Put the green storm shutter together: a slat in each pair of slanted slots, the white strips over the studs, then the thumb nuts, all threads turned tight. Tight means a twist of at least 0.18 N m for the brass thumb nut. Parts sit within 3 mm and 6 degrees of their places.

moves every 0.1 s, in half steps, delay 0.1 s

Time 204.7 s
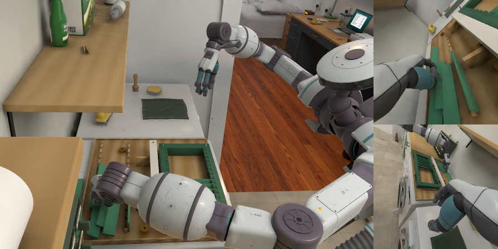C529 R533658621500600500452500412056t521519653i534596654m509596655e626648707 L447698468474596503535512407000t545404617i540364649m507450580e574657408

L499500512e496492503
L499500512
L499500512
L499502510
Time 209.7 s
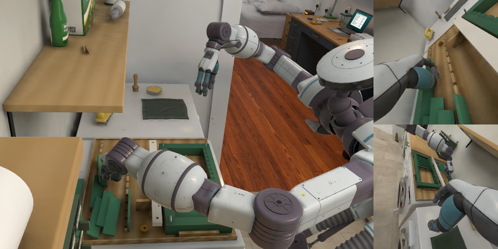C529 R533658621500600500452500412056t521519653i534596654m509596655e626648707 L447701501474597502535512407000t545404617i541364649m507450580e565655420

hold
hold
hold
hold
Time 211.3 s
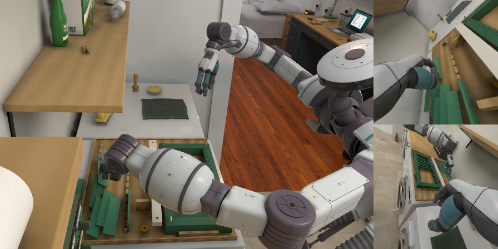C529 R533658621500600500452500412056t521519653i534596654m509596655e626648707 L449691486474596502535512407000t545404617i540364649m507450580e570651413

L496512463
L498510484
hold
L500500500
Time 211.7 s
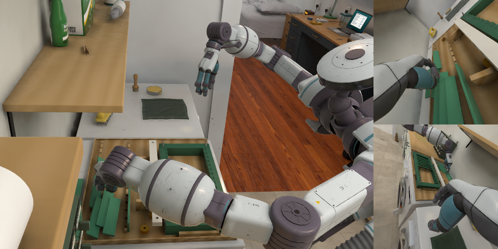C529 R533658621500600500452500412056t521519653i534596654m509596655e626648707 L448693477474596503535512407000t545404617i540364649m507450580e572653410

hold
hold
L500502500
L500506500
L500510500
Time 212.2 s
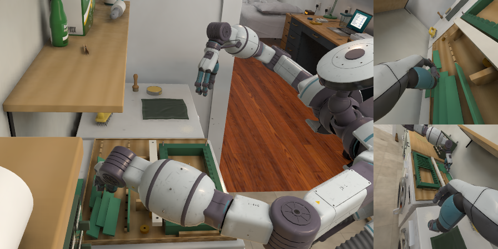C529 R533658621500600500452500412056t521519653i534596654m509596655e626648707 L448693477474596502535512407000t545404617i540364649m507450580e572653410

L500512502
L500512502
L500512502
L500512500
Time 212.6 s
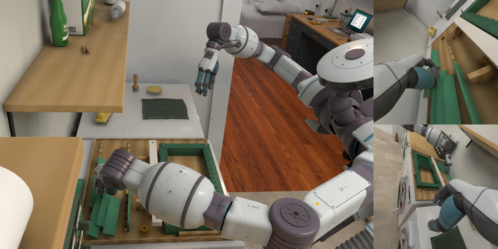C529 R533658621500600500452500412056t521519653i534596654m509596655e626648707 L448695477474596502535512407000t545404617i540364649m507450580e572654410

L500512500
L500512502
L500512502
L500510502
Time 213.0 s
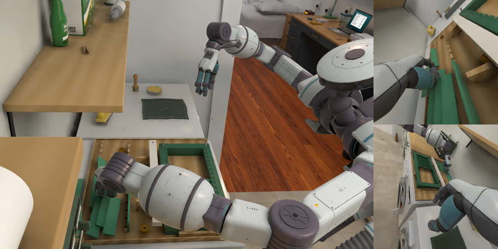C529 R533658621500600500452500412056t521519653i534596654m509596655e626648707 L448698477474597502535512407000t545404617i540364649m507450580e572656411

hold
hold
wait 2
L499500506
L497500510
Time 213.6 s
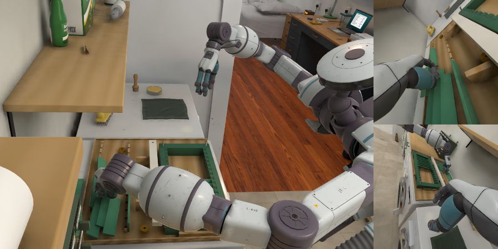C529 R533658621500600500452500412056t521519653i534596654m509596655e626648707 L448699478474596502535512407000t545404617i540364649m507450580e572656411

L497500512e498492504
L499500512
L499500512
L499500512
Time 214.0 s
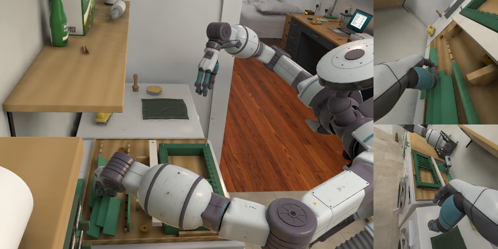C529 R533658621500600500452500412056t521519653i534596654m509596655e626648707 L447699480474596502535512407000t545404617i540364649m507450580e571655412

L499500510
L499500510
L499500512
L499500512
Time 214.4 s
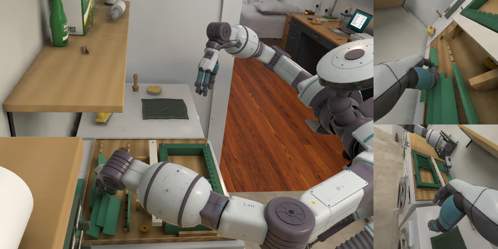C529 R533658621500600500452500412056t521519653i534596654m509596655e626648707 L447699482474597502535512407000t545404617i540364649m507450580e570655413

L499500510
L499500510
L499500510500498500500
L499500512
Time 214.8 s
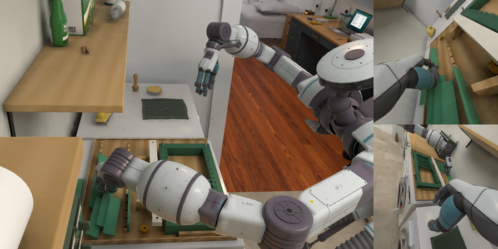C529 R533658621500600500452500412056t521519653i534596654m509596655e626648707 L447699485474597502535512407000t545404617i540364649m507450580e569655414

L497500512
L497500512
L499500510
L499500512
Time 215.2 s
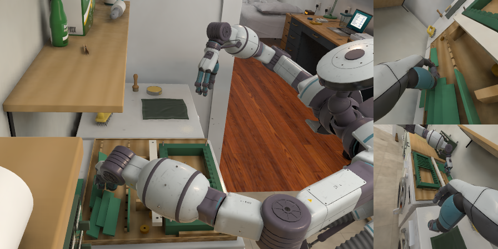C529 R533658621500600500452500412056t521519653i534596654m509596655e626648707 L446699487474597502536512407000t545404617i540364649m507450580e569655415

L499500512
L499500512
L499500510
L497500510
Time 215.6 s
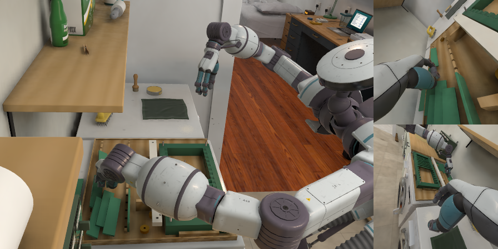C529 R533658621500600500452500412056t521519653i534596654m509596655e626648707 L446699489474597502536512407000t545404617i540364649m507450580e568655416

L500502498i501498500
hold
Li501497499
hold
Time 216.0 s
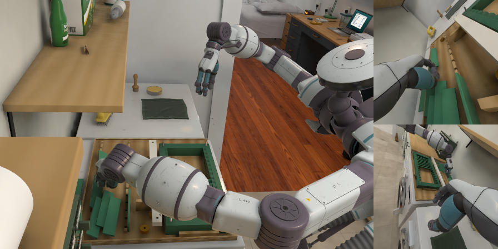C529 R533658621500600500452500412056t521519653i534596654m509596655e626648707 L446699489474596502536512407000t545404617i540365650m507450580e568656416

hold
hold
L508498499i500497499
L520496498500502500500
L530494506
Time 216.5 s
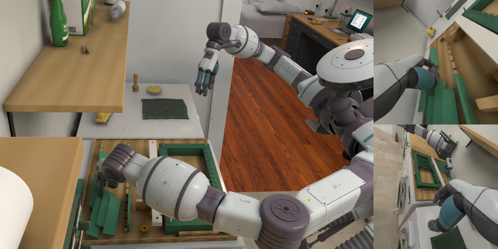C529 R533658621500600500452500412056t521519653i534596654m509596655e626648707 L447699489474597502535512407000t545404617i540363649m507450580e568656415

L532496520i500501500
L517498538
L501498555e488492519
L494500564500500500500e478488530
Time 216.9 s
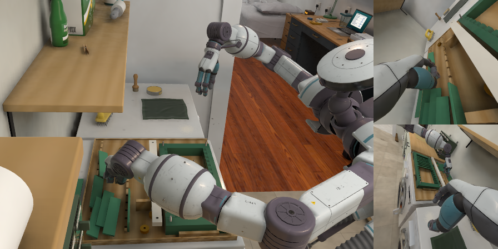C529 R534658621500600500452500412056t521519653i534596654m509596655e626648707 L452698495474596502535512407000t545404617i540364649m507450580e570656413

L492500564e478492532
L493502556e478498532
L493506543e483500526
L490512531
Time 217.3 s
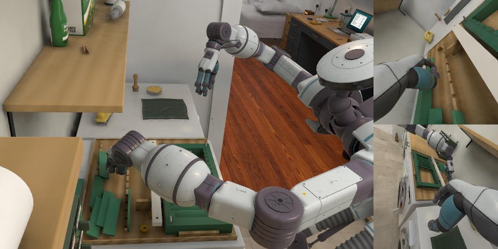C529 R533658621500600500452500412056t521519653i534596654m509596655e626648707 L451698508474596502535512407000t545404617i540364649m507450580e565654419

L491516521
L495512511
hold
hold
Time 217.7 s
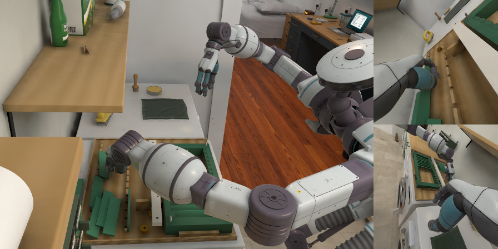C529 R533658621500600500452500412056t521519653i534596654m509596655e626648707 L449701512474596502535512407000t545404617i540364649m507450580e563655423

hold
hold
L496500500
L492500499
L490500501
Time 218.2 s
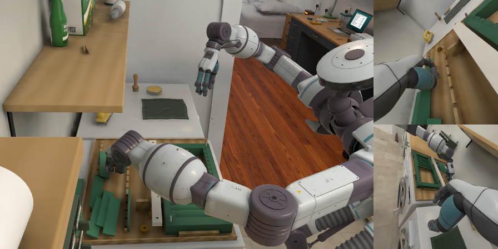C529 R533658621500600500452500412056t521519653i534596654m509596655e626648707 L449701512474596502535512407000t545404617i540364649m507450580e563655423

L490500501
L490500501
L490500499
L490500499
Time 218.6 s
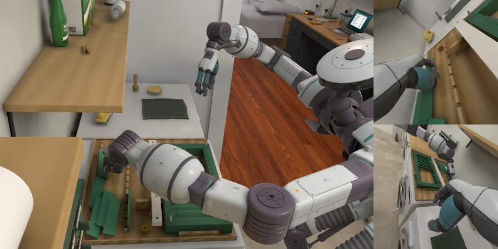C529 R533658621500600500452500412056t521519653i534596654m509596655e626648707 L447701512474596503535512407000t545404617i540364649m507450580e562655425

L490502499
L488502501
L500500500500500500500i499501501
L506502501
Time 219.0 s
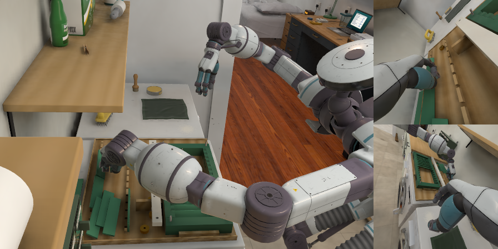C529 R533658621500600500452500412056t521519653i534596654m509596655e626648707 L445700512474596503535512407000t545404617i541364649m507450580e561656427

hold
hold
hold
hold
L500500500500498500500i500500499
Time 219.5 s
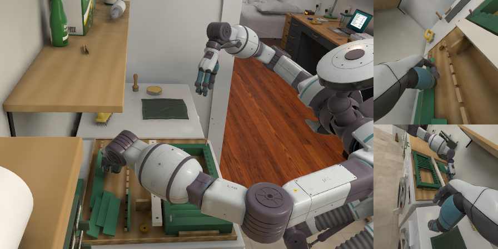C529 R533658621500600500452500412056t521519653i534596654m509596655e626648707 L445701512474596503534512407000t545404617i540364650m507450580e561656426

L498498500500498502500
L494498501498498504500
L492498501496498503500
L492498501496498503500i500501501
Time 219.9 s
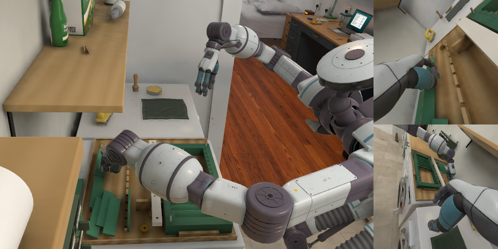C529 R533658621500600500452500412056t521519653i534596654m509596655e626648707 L445700512472596502535512407000t545404617i540364649m507450580e561656426

L490498501496498503500
L490496501496498503500
L492496501495500505500i499500500
L492498501495500505500
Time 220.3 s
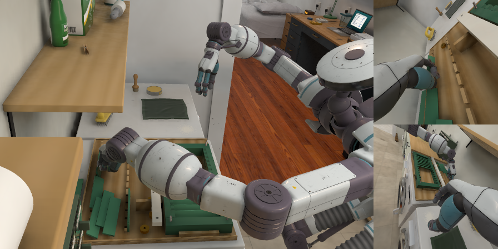C529 R533658621500600500452500412056t521519653i534596654m509596655e626648707 L442699512469595498536510407000t545404617i540365650m507450580e561654428

Li500499500
L500500500500500500500
Li498498500
L500502500
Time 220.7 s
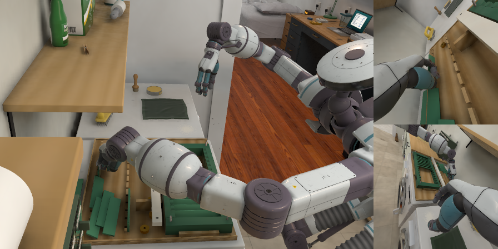C529 R533658621500600500452500412056t521519653i534596654m509596655e626648707 L442699512468595497535509407000t545404617i541364650m507450580e561654428

Li498499499
Li499498499
hold
Li499499499
L504498500
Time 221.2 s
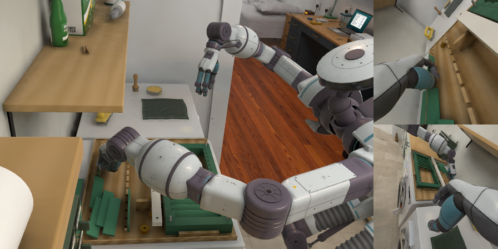C529 R533658621500600500452500412056t521519653i534596654m509596655e626648707 L442699512468595497535509407000t545404617i540363649m507450580e561654428

L512496501
L512484501
L508470501i501501501
L502456500
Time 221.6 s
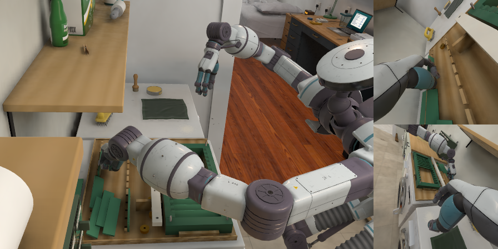C529 R533658621500600500452500412056t521519653i534596654m509596655e626648707 L444698512468595497535509407000t545404617i539363649m507450580e561653426

L500452500500498498500
L498456504502492498500
L495468507504486498500e500472502
L495482511504478497500
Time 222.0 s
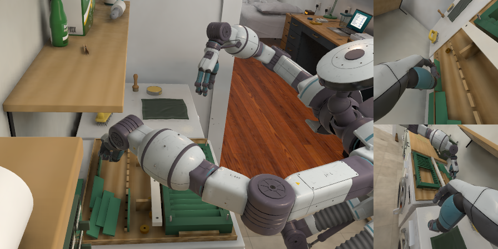C529 R533658621500600500452500412056t521519653i534596654m509596655e626648707 L444688512468595497538510408000t545404617i540364650m507450580e561649427

L494486515506470497500
L492492517509466495500
L490492517509464495500
L492492519506464497500e494470513
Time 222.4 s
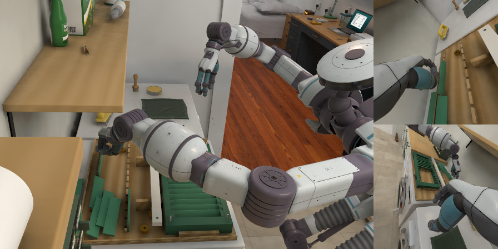C529 R533658621500600500452500412056t521519653i534596654m509596655e626648707 L443685515473596496557512419000t545404617i540364650m507450580e561644428

L494494519506464497500e494470515
L492492517508464497500e492472519
L490490517509464495500e493476521
L492492519507464495500e491478527
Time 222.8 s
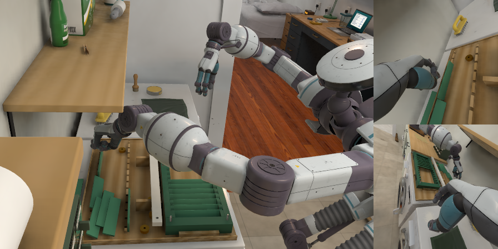C529 R533658621500600500452500412056t521519653i534596654m509596655e626648707 L441684519477597494577514438000t545404617i540364650m507450580e559637431

L492494519506464497500e491480527
L492492517506464497500e488482531
L492492517507466495500e488482535
L492494517507466495500
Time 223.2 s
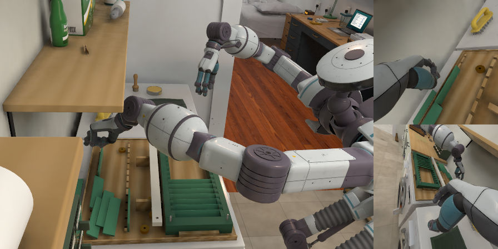C529 R533658621500600500452500412056t521519653i534596654m509596655e626648707 L439682523483598495591514462000t545404617i540364650m507450580e557633437

L492494517508464497500
L490492517506464497500
L492492517507464495500
L494492517507468495500
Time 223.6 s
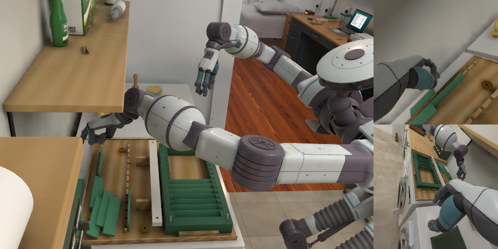C529 R533658621500600500452500412056t521519653i534596654m509596655e626648707 L438681527488599497599512488000t545404617i540364650m507450580e554631445

L492494513504472497500e489486541
L495496511504478498500
L497496508502486500500
L500500502500494500500
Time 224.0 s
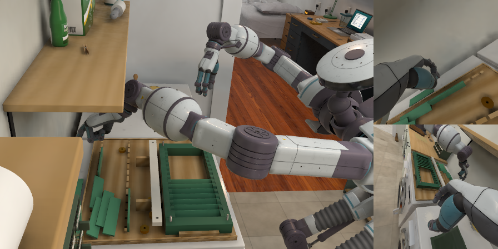C529 R533658621500600500452500412056t521519653i534596654m509596655e626648707 L436679530491600499599509511000t545404617i540364650m507450580e552629453

hold
hold
L500500500
hold
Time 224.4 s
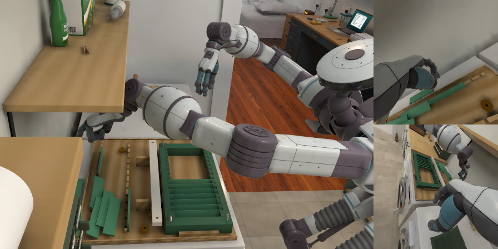C529 R533658621500600500452500412056t521519653i534596654m509596655e626648707 L436679530491600499599509513000t545404617i540364650m507450580e552629454

Lt500505507i499501501m500501503
Lt497526525i496502502m500503520
Lt490562538i492505503m500476558
Lt482591530i491506503m499440569
Lt483584512m499426552
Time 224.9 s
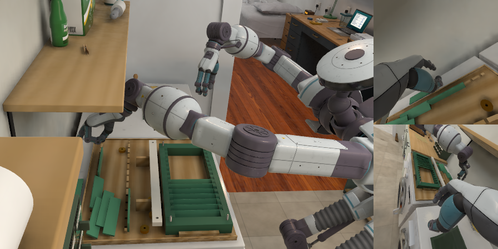C529 R533658621500600500452500412056t521519653i534596654m509596655e626648707 L436679530491600499599509513015t540442649i535367652m507445621e552629454

Lt485553498m499447519
Lt492525495m499476502
Lm499485498
hold
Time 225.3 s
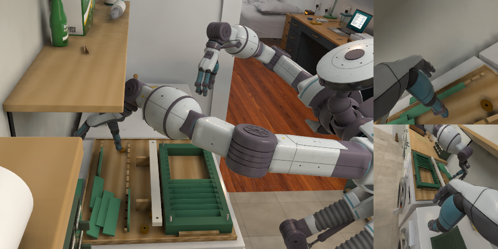C529 R533658621500600500452500412056t521519653i534596654m509596655e626648707 L436679530491600499599509513116t522512653i530370653m506379655e552629454

Lt499494501i500506501m500504499
L500502500t500489501i500510501m500512500
Lt500488501i500512501m500512500
L500504500t500489500i500511500m500509500
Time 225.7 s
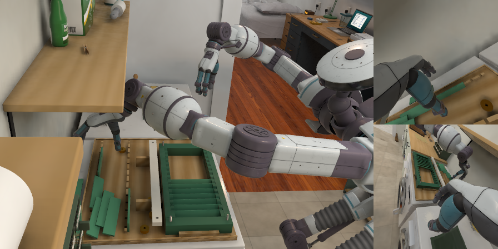C529 R533658621500600500452500412056t521519653i534596654m509596655e626648707 L436679530491600499599509513105t522505653i530378655m506381654e552629454

L500504500t500490500i500510500m500509500
L500504500t499490500i500511500m500511500
L500504500t500489500i500511500m500511500
L500506500t500489500i500511500m500511500
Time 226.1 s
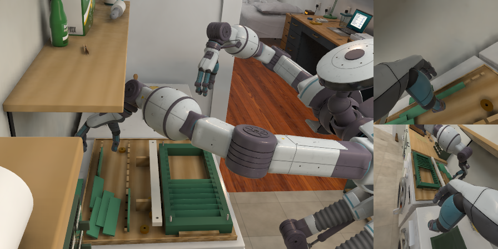C529 R533658621500600500452500412056t521519653i534596654m509596655e626648707 L436680530491600499599509513080t521493653i530392655m506393654e552629454

L500506500t500490500i500511500m500511500
L500504500t500490500i500511500m500512500
L500504500t500491500i500511500m500512500
L500506500t500491500i500511500m500511500
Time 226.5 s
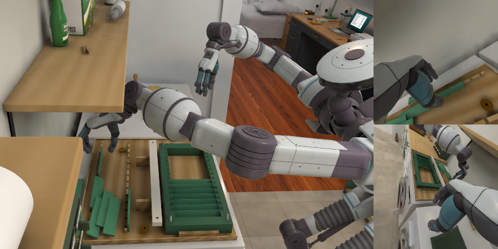C529 R533658621500600500452500412056t521519653i534596654m509596655e626648707 L436681530491600499599509513054t521481653i530406655m506407654e552630454

L500506500t500491500i500511500m500511500
L500506500t500490500i500511500m500511500
L500504500t500490500i500506500m500505500
L500504500t500489500i500506500m500505500
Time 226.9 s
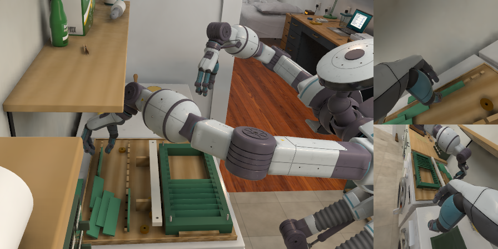C529 R533658621500600500452500412056t521519653i534596654m509596655e626648707 L436683530491600499599509513029t521470653i530419655m506420655e552630454

L500504500t500497499i500504499
L500506500t500501500i500501500m500501500
L500506500t500499500i500501500m500501500
L500506500t500496500i500502500m500501500
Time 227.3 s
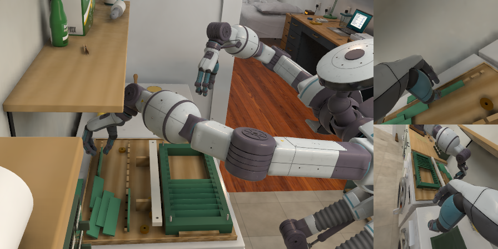C529 R533658621500600500452500412056t521519653i534596654m509596655e626648707 L436684530491600499599509513021t521465653i530423654m506423654e552631454

L500504500t501487497i500508498m500504499
L500504500t500498500i500501500m500501500
L500504500m500499500
L500506500i500496501
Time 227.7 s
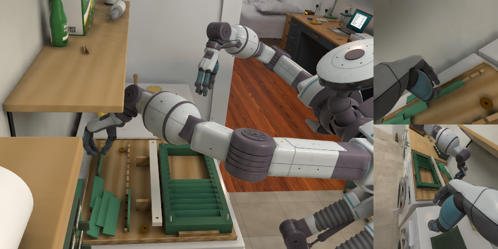C529 R533658621500600500452500412056t521519653i534596654m509596655e626648707 L436685530491600499599509513010t522457652i530427654m506425654e552632454

hold
L500504500
L500504500
L500504500
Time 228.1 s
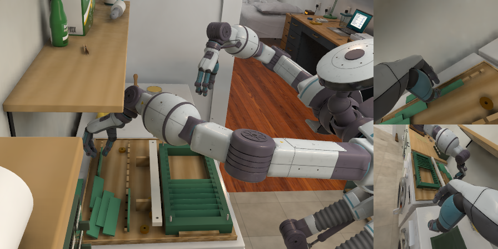C529 R533658621500600500452500412056t521519653i534596654m509596655e626648707 L436686530491600499599509513016t521461653i530424655m506423654e552632454

L500504500
hold
L500504500
hold
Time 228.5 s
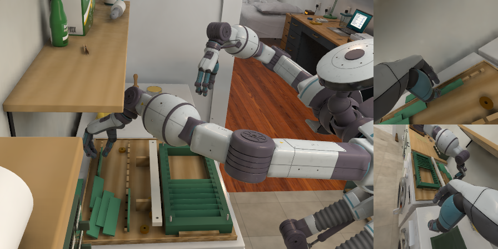C529 R533658621500600500452500412056t521519653i534596654m509596655e626648707 L436686530491600499599509513016t521461653i530424655m506423654e551633454

L500502500
L500502500
hold
hold
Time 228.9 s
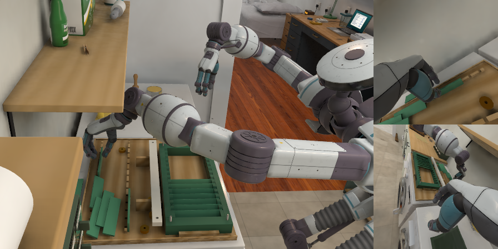C529 R533658621500600500452500412056t521519653i534596654m509596655e626648707 L436687530491600499599509513016t521461653i530424655m506423654e551633454

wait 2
L503512506
L505524511e497504506
L503532508500502498500e498510504
L500530502e500512498
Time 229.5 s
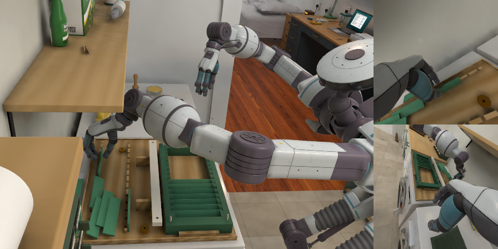C529 R533658621500600500452500412056t521519653i534596654m509596655e626648707 L437690531491600499599509513016t521461653i530424655m506423654e551634454

L500522498500500500500
hold
hold
hold
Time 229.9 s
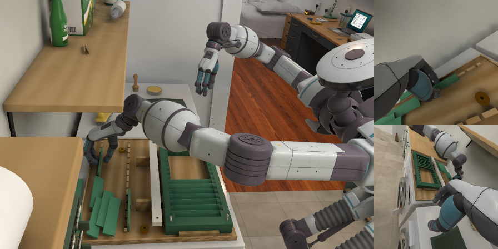C529 R533658621500600500452500412056t521519653i534596654m509596655e626648707 L437694531492600499599508513016t521461653i530424655m506423654e551635454

Lt500498500i500501500m500502500
Lt500494500i500505500m500505500
L500500500
Lt500495500i500505500m500505500
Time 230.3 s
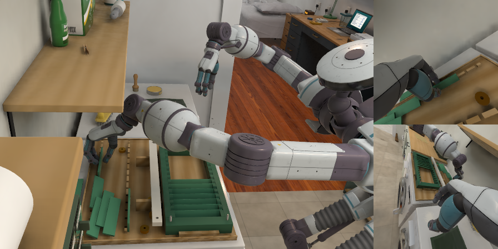C529 R533658621500600500452500412056t521519653i534596654m509596655e626648707 L437694531492600499599508513011t522457653i530426655m506426654e551635454

Lt500495500i500505500m500505500
Lt500496500i500505500m500505500
Lt500501500i500506500m500501500
Lt501491497i500505498m500502498
